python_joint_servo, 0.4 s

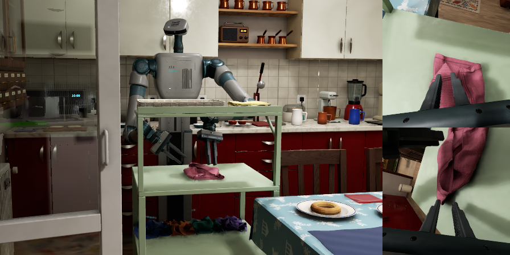R joints 13 10 -7 97 -119 90 9, 547 -65 857, 8 78 -62, 18 -62 -76, 30. L joints 55 20 -75 86 32 -75 85, 723 60 869, 48 -3 -87, 27 -95 18, 23. Torso joints 835. Base. Camera 2793 -467 1301, -97 20 -12, 20 98 1
right.servo_j([0.222, 0.176, -0.127, 1.693, -2.072, 1.571, 0.160])
right.gripper.move(0.030)
left.servo_j([0.963, 0.343, -1.317, 1.506, 0.555, -1.303, 1.478])
left.gripper.move(0.023)
torso.move(0.835)
base.move(0.000, 0.000, 0.000)

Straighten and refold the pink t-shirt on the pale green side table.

right.servo_j([0.175, 0.136, -0.078, 1.691, -2.068, 1.540, 0.215])
left.servo_j([0.989, 0.313, -1.362, 1.447, 0.543, -1.288, 1.385])
